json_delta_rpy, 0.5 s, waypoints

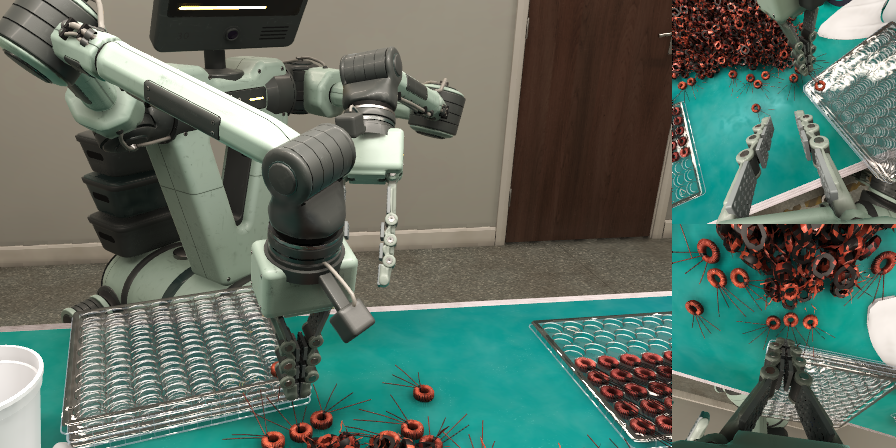R 599 -372 51, -21 13 -97, -51 -86 0, 0. L 582 -238 121, 29 -44 -85, -84 -55 0, 34. Camera 954 -748 408, -59 73 -35, 78 63 0

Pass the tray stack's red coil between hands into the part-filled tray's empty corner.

{"right": {"position": {"x": 0.4, "y": 0.3, "z": 10.4}, "rotation": {"roll": 0.0, "pitch": 0.0, "yaw": -0.3}}}
